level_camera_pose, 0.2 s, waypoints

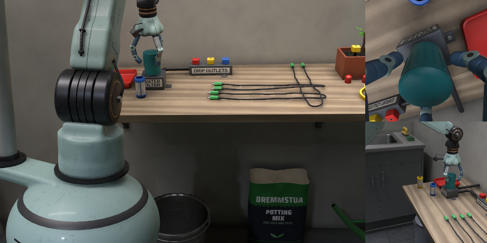R -128 478 1427, 0 100 1, -53 0 85, 68, tips 0 -42 147, 37 21 147, -37 21 147. Camera 582, -2 45 89, 100 4 0
R468620607500600501447500585068t500500500i500500500m500500500

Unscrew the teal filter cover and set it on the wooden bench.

R468620607500600500492500600068i500501500
